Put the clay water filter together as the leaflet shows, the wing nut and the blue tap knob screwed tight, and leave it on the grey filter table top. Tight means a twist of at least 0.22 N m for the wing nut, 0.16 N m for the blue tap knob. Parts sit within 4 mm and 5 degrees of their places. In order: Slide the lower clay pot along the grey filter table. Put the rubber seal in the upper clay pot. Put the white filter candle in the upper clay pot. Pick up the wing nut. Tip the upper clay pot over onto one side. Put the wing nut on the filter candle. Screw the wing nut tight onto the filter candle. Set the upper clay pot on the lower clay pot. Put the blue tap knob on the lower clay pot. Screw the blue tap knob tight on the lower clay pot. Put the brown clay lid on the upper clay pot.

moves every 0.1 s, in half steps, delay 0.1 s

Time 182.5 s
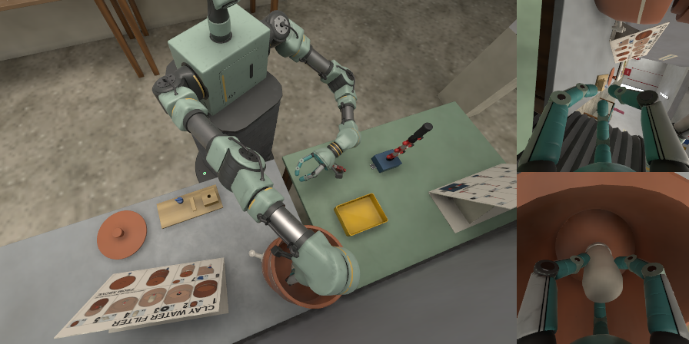C568 R537673252500600507577496563045t500470646i520516646m466511646e493629303 L549721334424534444517428433019t500518646i516491647m485491646e593698439

hold
hold
hold
hold
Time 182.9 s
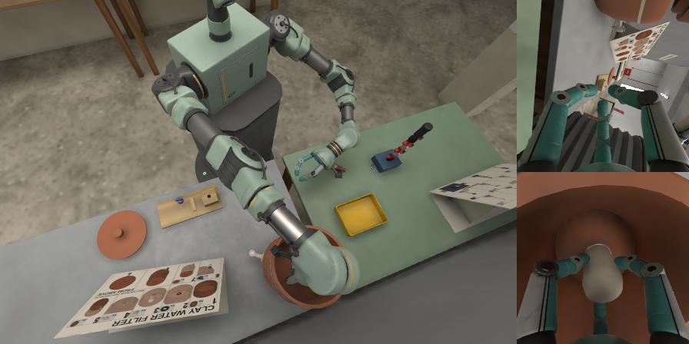C568 R537673251500600506577496563045t500470646i520516646m466511646e494629304 L549721335424534444517428433019t500518646i516491647m485491646e593698439

R490484513e502506503
R484484512e506510501 B500500502
R480484510499502498500e506510501 B500500504
R479484509499502498500e503502500 B500500505
Re500496500 B500500504
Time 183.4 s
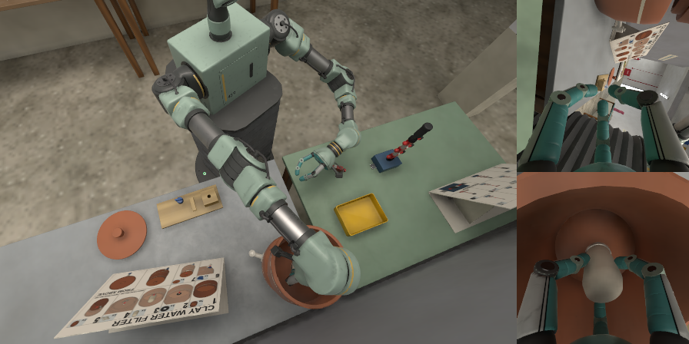C568 R537673252500600507577496564045t500470646i520516646m466511646e495631304 L550721335424534444517428433019t500518646i516491647m485491646e593698439

R485484510e499492498
Re498492497
Re496492495
Re498494497
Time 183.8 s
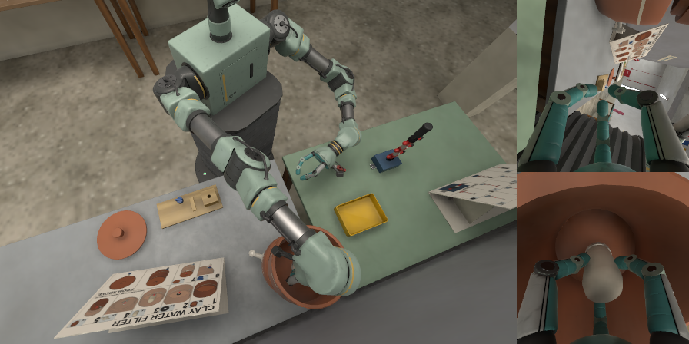C568 R537673251500600507577496564045t500470646i520516646m466511646e497631304 L550721336425534443518428433019t500518646i516491647m485491646e593698440

Re499494498
Re499492498
Re499492498
Re498492497
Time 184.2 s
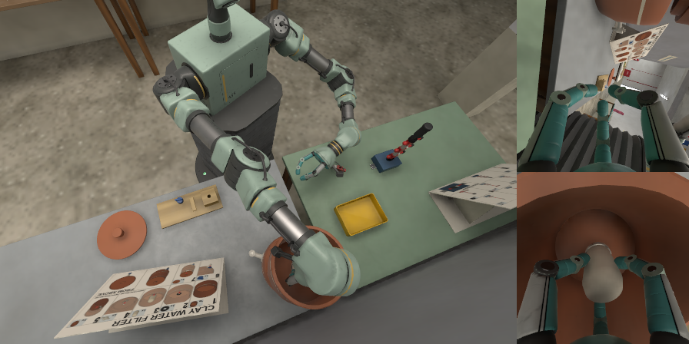C568 R537673251500600507577496564045t500470646i520516646m466511646e497631305 L550721336425534444518428433019t500518646i516491647m485491646e593698440

Re498494497
Re498494497
Re498494497
Re498494497
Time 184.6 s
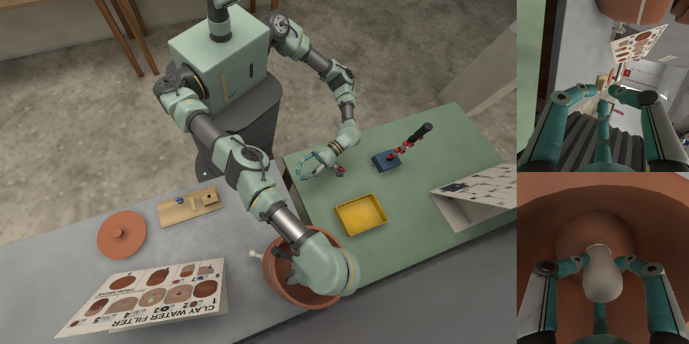C568 R537673251500600507577496564045t500470646i520516646m466511646e497631305 L550721336425534444518428433019t500518646i516491647m485491646e593698440

R491484512
hold
hold
R491484515
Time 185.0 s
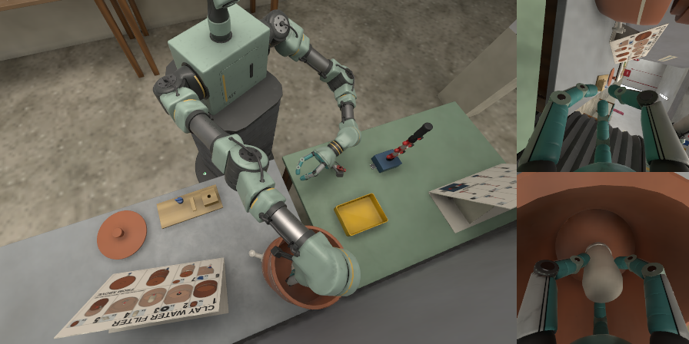C568 R537673251500600506577496564045t500470646i520516646m466511646e496630304 L550721336425534444518428433019t500518646i516491647m485491646e593698440

hold
R490490516502500499500e478496482
R485496520506500498500e466490476
R483500521508500497500e462492471
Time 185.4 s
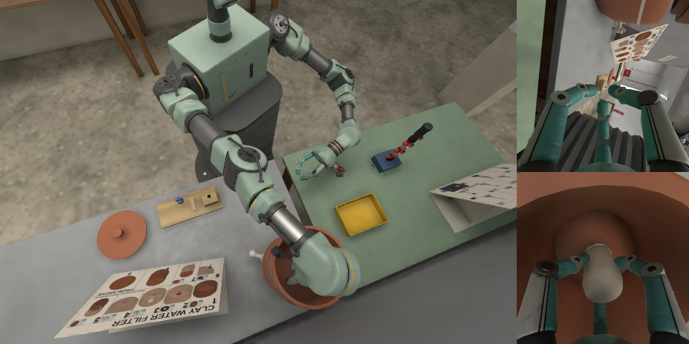C568 R537673251500600507577496563045t500470646i520516646m466511646e495630304 L550721336425534444518428433019t500518646i516491647m485491646e593698440

R482500522508500497500e454496467
R483494521506500495500e467500477
R489488519e483502488
Re523500513
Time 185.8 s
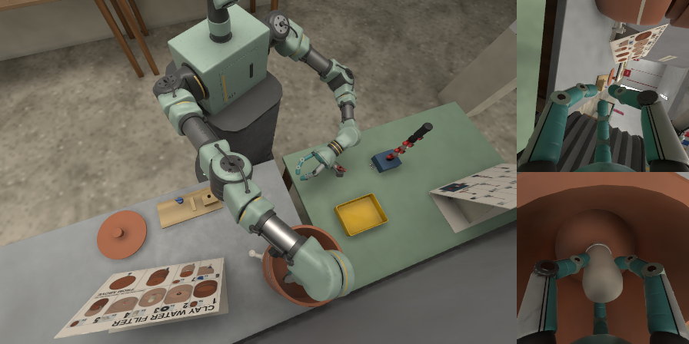C568 R536676253501599512577491563045t500470646i520516646m466511646e486629298 L550721336425534444518428433019t500518646i516491647m485491646e593698440

hold
hold
hold
hold
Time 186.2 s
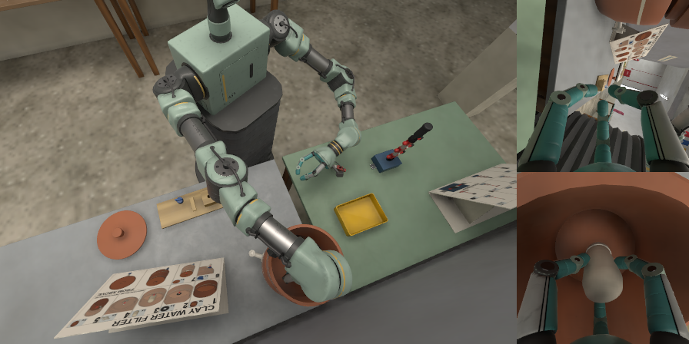C568 R536676253502599513577490563045t500470646i520516646m466511646e485629297 L550721336425534444518428433019t500518646i516491647m485491646e593698440

hold
hold
R489492511
R486498511
R486506511
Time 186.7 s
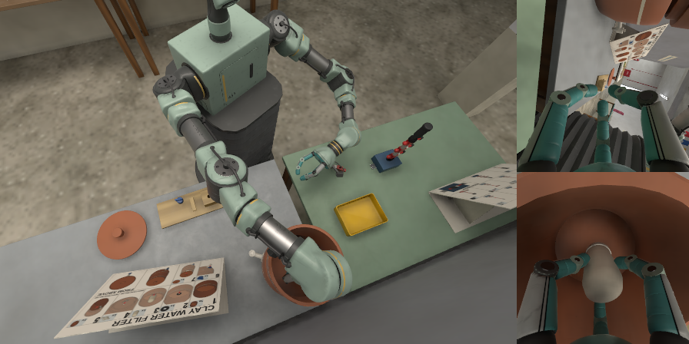C568 R536676253502599513577490563045t500470646i520516646m466511646e485629297 L550721336425534444518428433019t500518646i516491647m485491646e593698440

R489508511
R493510511
R495510509
R495510509
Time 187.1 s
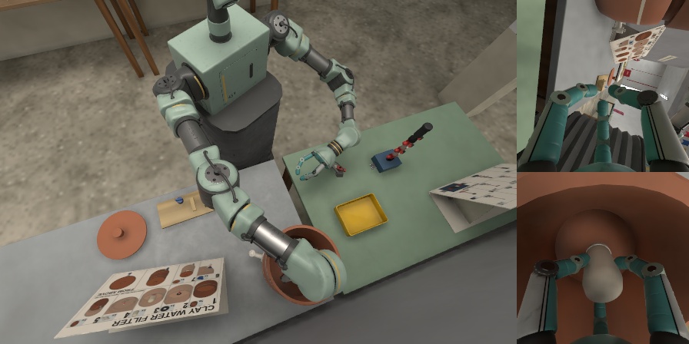C568 R534680253502599513577490563045t500470646i520516646m466511646e481630294 L550721335425534444518428433019t500518646i516491647m485491646e593698440

R495510509
R495510509
R495508509
R495500509
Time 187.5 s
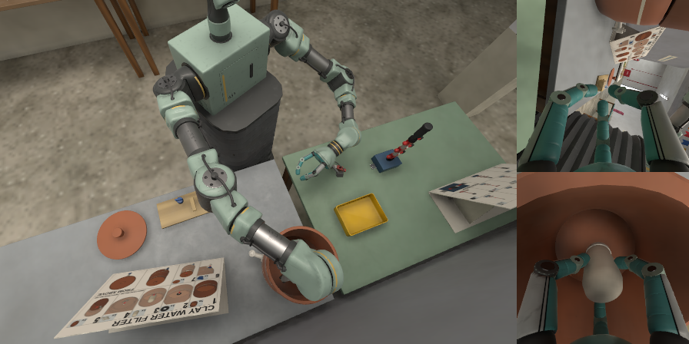C568 R535684253502599513577490563045t500470646i520516646m466511646e479633293 L550721336425534444518428433019t500518646i516491647m485491646e593698440

hold
hold
hold
hold
R496502508500500500500t500518493i481486489m526489490
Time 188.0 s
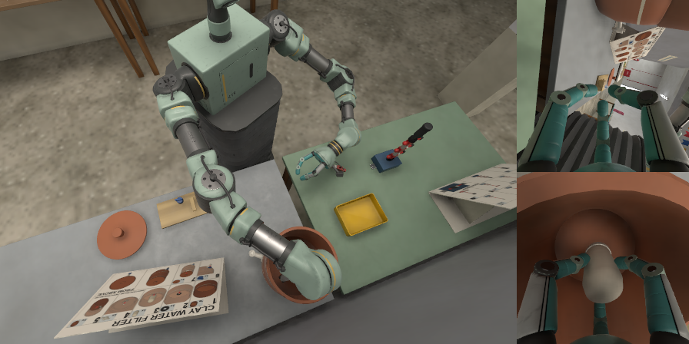C568 R534685253502599513577490563045t500470646i520516645m466511646e479634292 L550721336425534444518428433019t500518646i516491647m485491646e593698440

Rt500499500i499500500m501500500
R496500508t500498500i501501500m499501500
Rt500498500i502501500m498501500
R498498504t500498500i503501500m498502500
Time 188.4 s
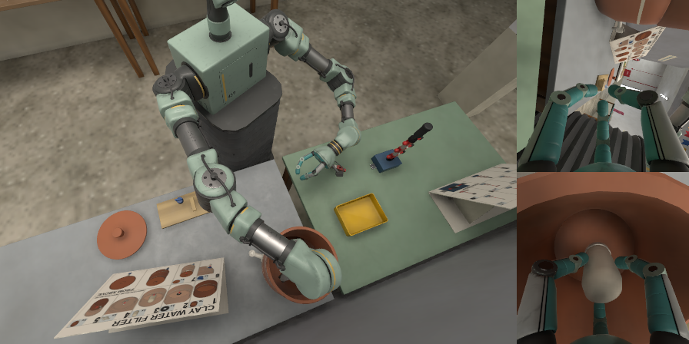C568 R534685254502599513577490563050t500467646i521517646m463512647e479634292 L550721336425534443517427433019t500518646i516491647m485491646e593698440

R500498500t500493500i511505501m496506500
R502496499t500490500i513505501m496509500
R502496499t500492500i512503500m500507499
Rt500497500i507501500m503504500
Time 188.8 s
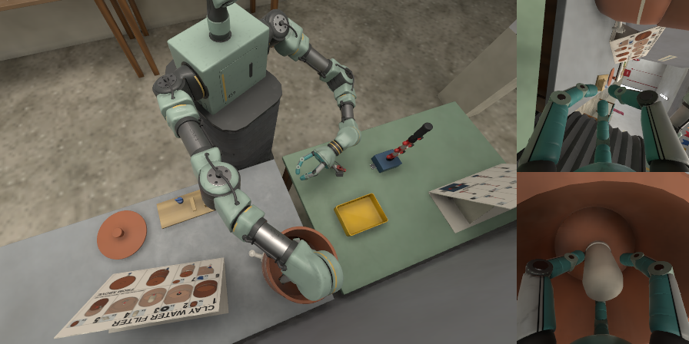C568 R535685253502599513577490563065t500459646i531521647m460518647e482634294 L550721336425534443518428433019t500518646i516491647m485491646e593698440

hold
Rm502500500
hold
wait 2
R499498508
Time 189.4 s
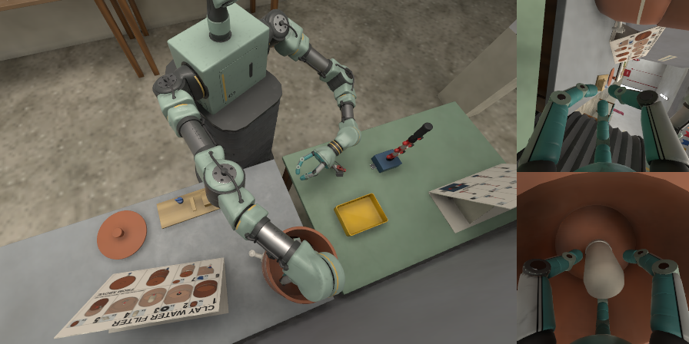C568 R536685253502599513577490563068t500458646i535521647m464521647e484634295 L550721336425534443518428433019t500518646i516491647m485491646e593698440

R501498512
R504498512
R503500513
R503500513
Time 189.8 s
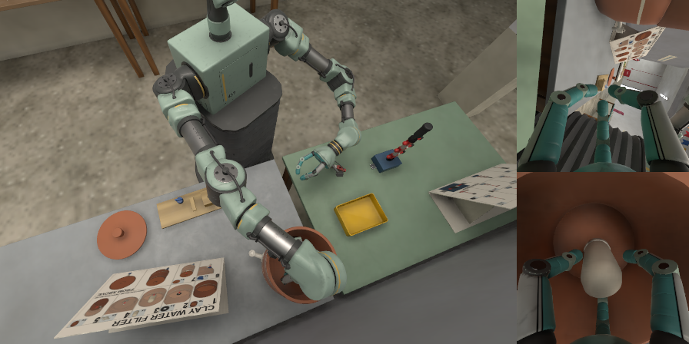C568 R537685253502599513577490563068t500458646i535521647m464521647e485634296 L550721336425534443518428433019t500518646i516491647m485491646e593698440

R501498512
R500498510
R498498507
R491498505
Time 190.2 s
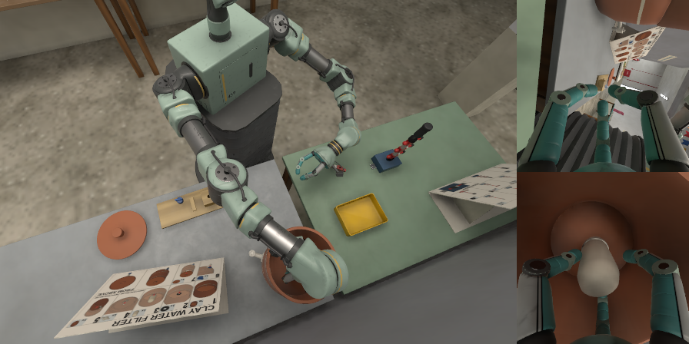C568 R537685254502599513577490563068t500457646i535521647m464521647e486634296 L550721336425534443518428433019t500518646i516491647m485491646e593698440

R484498500t500502500
hold
R488498501
hold
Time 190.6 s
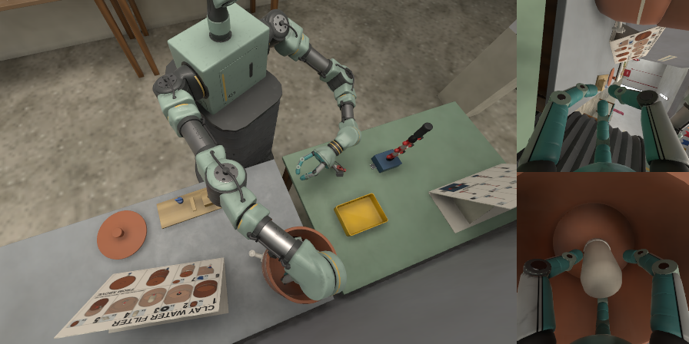C568 R536685253502599513577490563067t500458646i535521647m464521647e485634296 L550721336425534443518428433019t500518646i516491647m485491646e593698440

hold
Rt500499500
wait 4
R496500508
hold
hold
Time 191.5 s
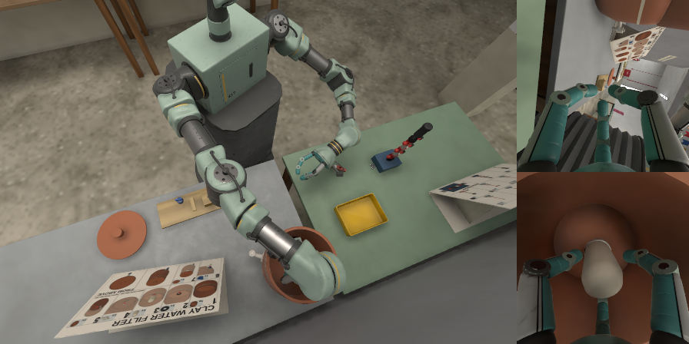C568 R536685253502599513577490563068t500458646i535521647m464521647e485634296 L550721336425534443518428433019t500518646i516491647m485491646e593698440

hold
R500498510
R504498512
R507498515
R507498515
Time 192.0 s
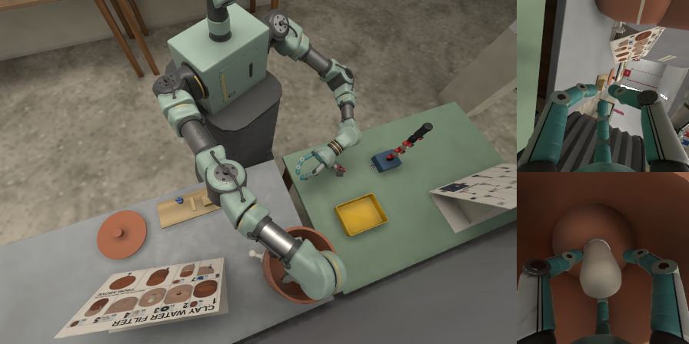C568 R537685254502599513577490563068t500458646i535521647m464521647e485634296 L550721336425534443518428433019t500518646i516491647m485491646e593698440

R505498513t500501500
R504498512
Rt500504500
Rt500505500
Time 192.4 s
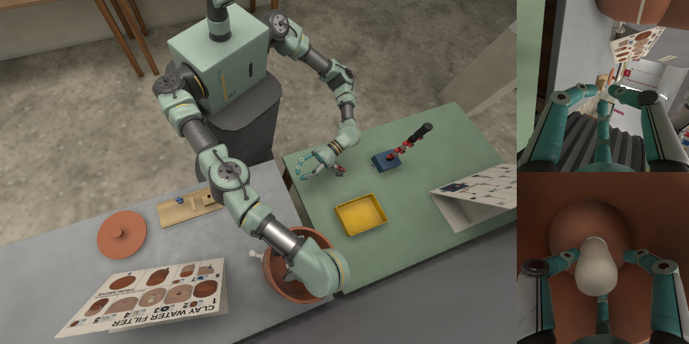C568 R538685254502599513577491563070t500454647i535521647m464521647e487634297 L550721336425534444517428433019t500518646i516491647m485491646e593698440

Rt500506500
Rt500507499
Rt500507499
R499500511t500508499
Rt500508499
hold
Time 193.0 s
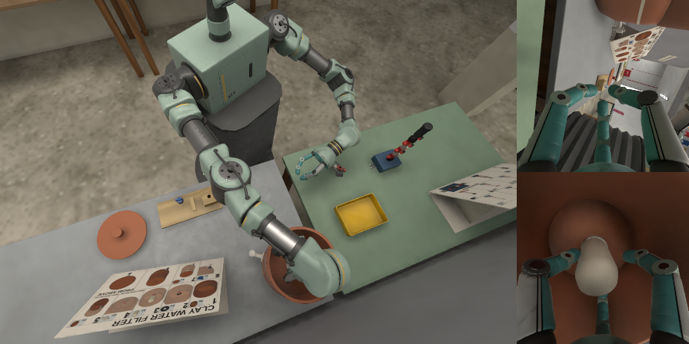C568 R538685254502599512577491563069t500455647i535521647m464521647e488634297 L550721336425534444517428433019t500518646i516491647m485491646e593698440

Rt500509499
R493498508
R484496502498500497500t500510499
R479486499495500494500t500510498
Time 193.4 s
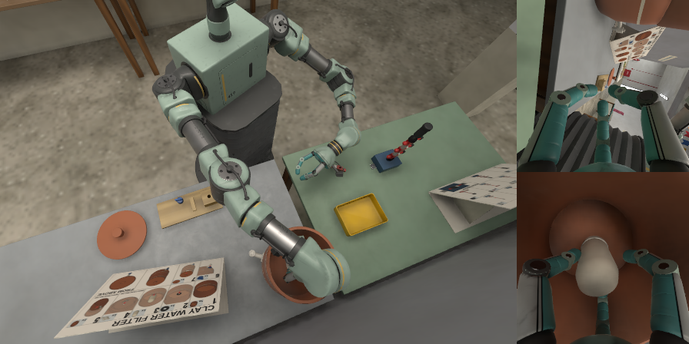C568 R538685254502599512577491563068t500457647i535521647m464521647e487634297 L550721336425534444518428433019t500518646i516491647m485491646e593698440

R476470499491500492500
R480446500489500489500
R485422504483500485500t500502499
R492410506478500482500t500498501
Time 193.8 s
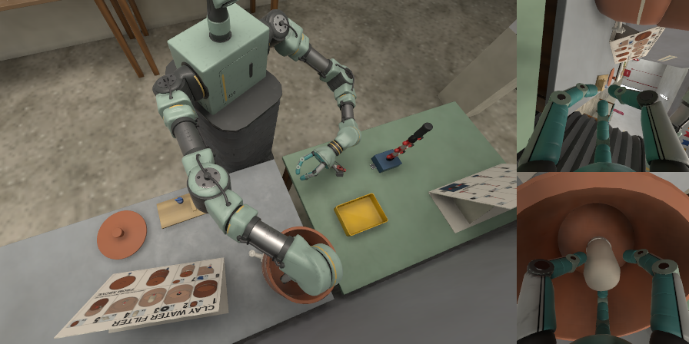C568 R535680253506600507576491564063t500465645i536521647m464521647e476631292 L550721336425534443518428433019t500518646i516491647m485491646e593698440

R495402507471500477500t500494501
R493402508469496476500t500506501i493495500m507496500 L500496503t500508500i507496500m492496500
R487402510469492476500t500511501i490493500m511494500 L501490504502500499500t500516500i514492500m486492500
R474404515472472487500i490493500 L504476512505500496500
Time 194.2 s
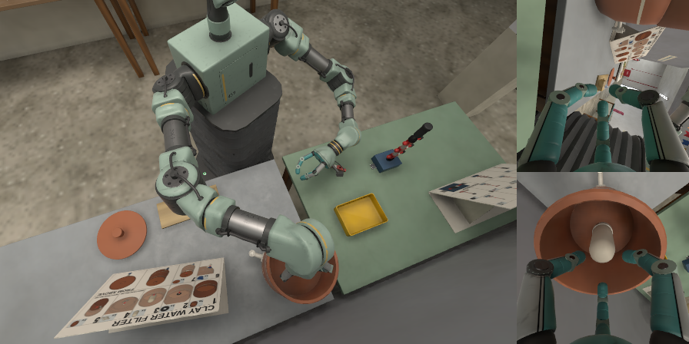C568 R535664253519598491575492566059t500465646i533520647m466519647e463624289 L550721336425534443518428433026t500522647i518490647m482490646e593698440

R454402523474446500500t500512500i490494500m511494500 L510458523508500491500
R435408531477422513500t500505500i490494500m511494500 L516444533511498489500
R422420533479410522500t500505500i490495500m510494500 L519436541513498485500
R414436537481404525500t500504500i495497500m505497500 L517436545515498486500m499499500
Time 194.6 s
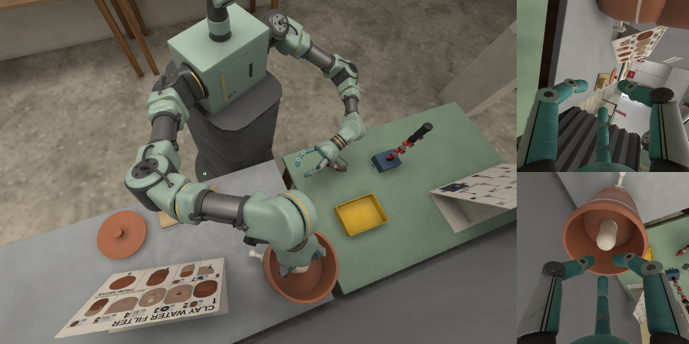C568 R527649256524596483550503586031t500478647i521512647m479512647e452616289 L552715339427540445515430430051t500534647i529483647m471484646e596693442

R412452533481402525500t500501500i499499500 L516436546516500485500
R412468533481400525500t500507497i492495496m508496496 L517440548516498485500
R412480531483400524500t500501500i499499500m501499500 L518440549516498485500
R415490531484400525500t500506498i492496497m508496497 L519440551516498485500
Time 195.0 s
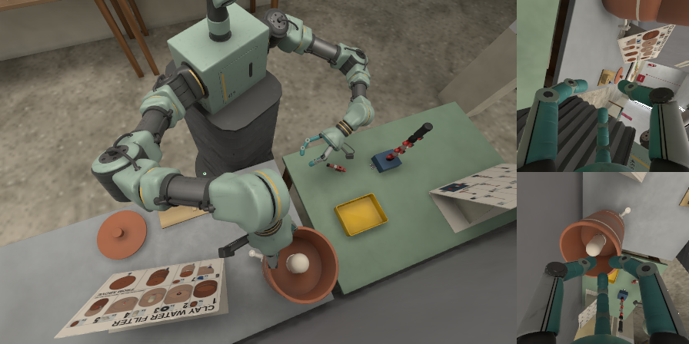C568 R513641262519597484495517598018t500482645i515508645m485508645e440609291 L556705347432551448509436424052t500534647i529483647m471483646e601682447

R417498530486400524500t500509496i489494494m511494494 L521442552516500485500
R421508529486400524500t500499501i502501501m498501501 L522442554516500485500
R421516526487398523500 L522444554516498485500
R424526526489398524500 L524444553513498485500
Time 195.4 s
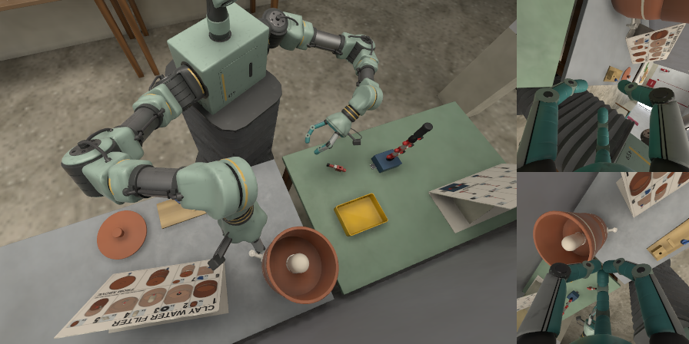C568 R499641267514598485439521577008t500487644i510505643m490506643e428607293 L559696356437562453505442418052t500534647i529483647m471483646e604672452

R427534524490398523500 L525446554513498485500
R430544524490398523500 L526446556513498485500
R433552522492398522500 L527448557516498485500
R435558521494398522500 L527448557516498485500
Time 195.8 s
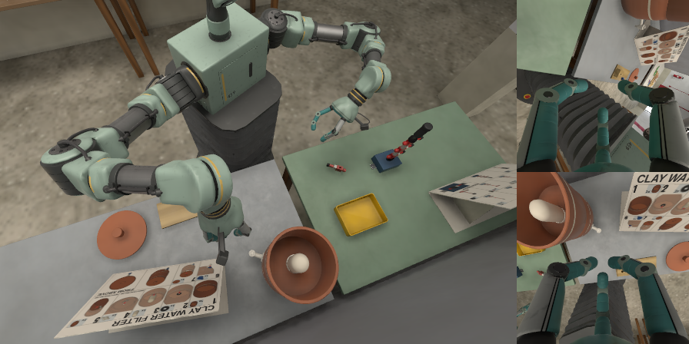C568 R487648270510599486405513528020t500482647i516509646m484509646e417609294 L564687365444571457501449414052t500534647i529483647m471483646e606662458

R438564518494398522500 L529448556516498485500
R441572516496398521500 L530448555515498483500
R446580515496398521500 L532450557515498483500
R451578513499408518500 L528456552515498486500
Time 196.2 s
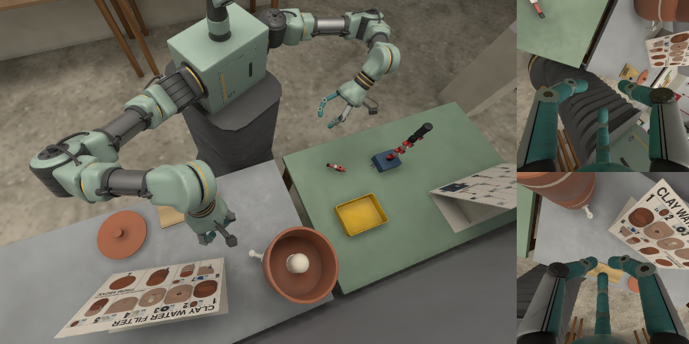C568 R477659273505599487405501469020t500482647i516509646m484509646e407615295 L570679374451579463498457410052t500534647i529483647m471483646e606653463

R461566512500426516500 L523464543511498489500
R473544508500450510500 L516476530
R487522505499472506500 L508486517
L503494508502500499500
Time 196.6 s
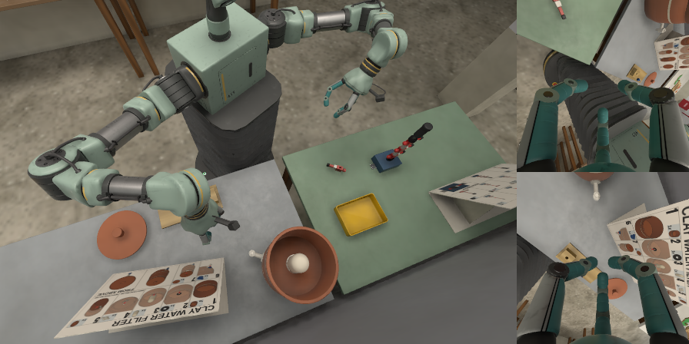C568 R470670275502599488426493433020t500482647i516509646m484509646e401621295 L574674381457584467497462407052t500534647i529483647m471483646e606647467

hold
hold
hold
hold
hold
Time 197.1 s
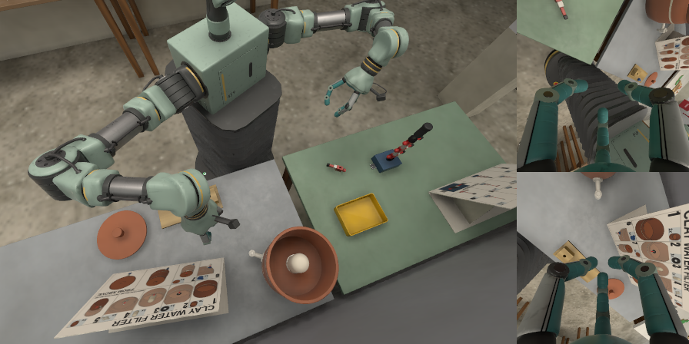C568 R470671275501599488428493431020t500482647i516509646m484509646e400622295 L574673381457584468497463407052t500534647i529483647m471483646e605647467

R502496499 L500498503
R503496498 L501500502
hold
hold
hold
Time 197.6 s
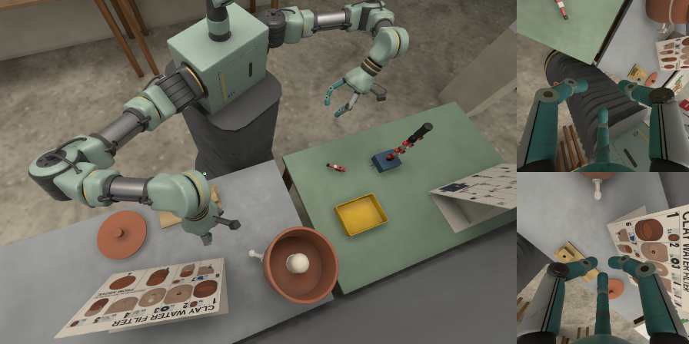C568 R471671274501599488428493431020t500482647i516509646m484509646e401621295 L574674381457584468497463407052t500534647i529483647m471483646e605647467

hold
B500502496
B500508486
B501516470
B503525455
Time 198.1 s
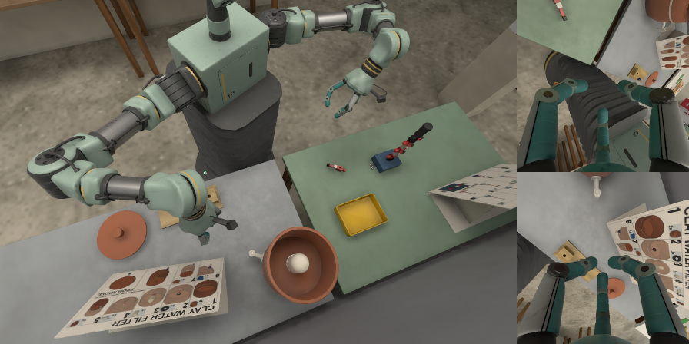C568 R468671275501599488426493433020t500482647i516509646m484509646e400621296 L574674380456585469494463407052t500534647i529483647m471483646e607647466

B504532442
B504538432
B504541426
B505542424
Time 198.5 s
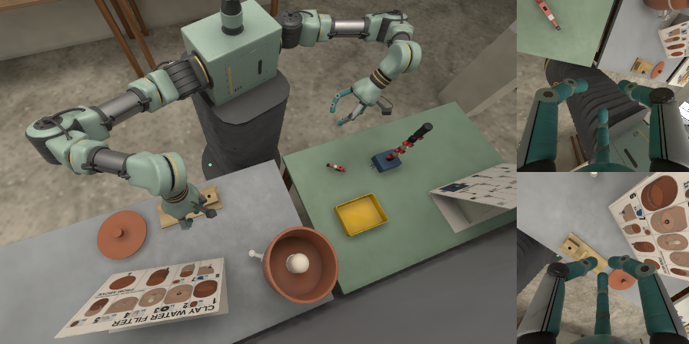C568 R455671286499599488416493446020t500482647i516509646m484509646e392621316 L578674371452584477479463410052t500534647i529483647m471483646e622647452

B505540426
B505537432
B504532441
B502525454
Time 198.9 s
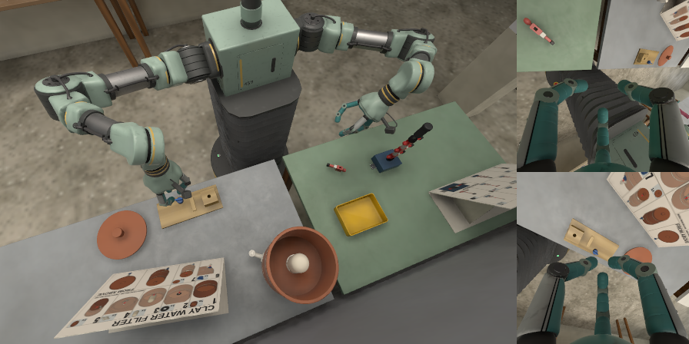C568 R442670301497599488407493464020t500482647i516509646m484509646e386622344 L579674360448584487461463416052t500534647i529483647m471483646e639647429

B501516469
B500508486
hold
hold
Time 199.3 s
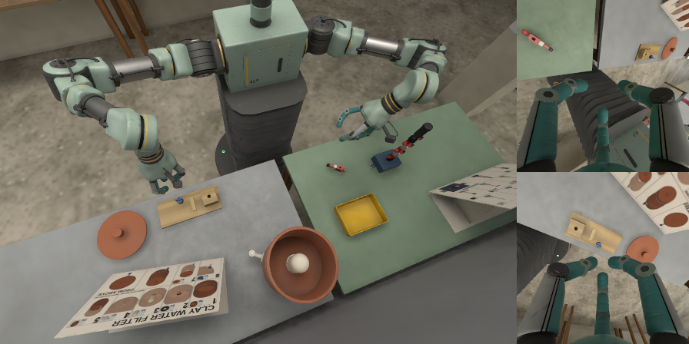C568 R438670308496599489404493472020t500482647i516509646m484509646e385622357 L579674356447584491455463419052t500534647i529483647m471483646e645647417

hold
hold
hold
hold
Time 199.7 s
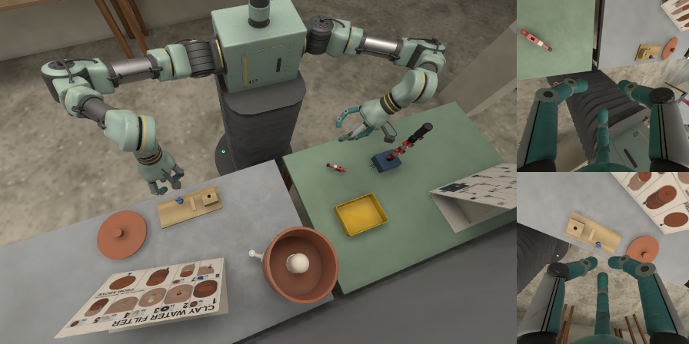C568 R437671307496599489404493471020t500482647i516509646m484509646e385622357 L578674356447584491455463419052t500534647i529483647m471483646e645647418

hold
hold
R495514507501486502500 L508492507500500497500
R489534511504470505500 L517484512502500493500
R479564519507444509500e486538501 L533472520503498488500
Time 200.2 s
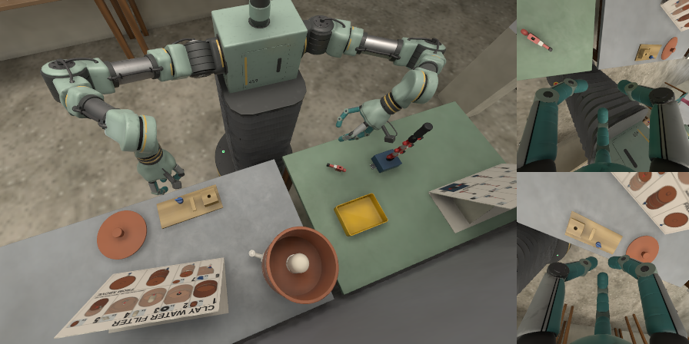C568 R438671307496599489405493470020t500482647i516509646m484509646e385622357 L579674356447584491455463419052t500534647i529483647m471483646e645647418

R472588522510424513500e481550502 L544464527505498483500
R469608525511410514500e478562504 L552458530505498481500
R469618522511406514500e480564503 L555458531505498481500
R470624521513406513500e484562502 L553460529505498481500
